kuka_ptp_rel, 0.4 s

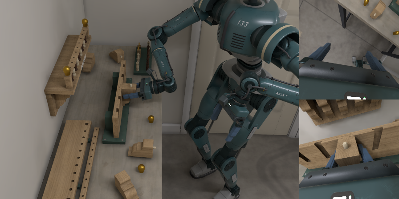R joints 58 21 -96 91 -13 -101 109, 562 -149 108, 84 -49 -25, -50 -87 0, 56. L joints 31 80 -26 130 75 -82 34, 396 330 220, 35 -5 -93, -18 -98 -1, 110. Torso joints 436. Base. Camera 1068 970 1094, -38 -67 -64, -88 48 2

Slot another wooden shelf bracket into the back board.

R: PTP_REL {A1 -0.14, A2 -0.16, A3 0.09, A4 1.98, A5 -0.23, A6 -2.09, A7 -0.54}
L: PTP_REL {A1 -0.05, A2 0.07, A3 0.00, A4 0.01, A5 0.01, A6 0.10, A7 -0.01}
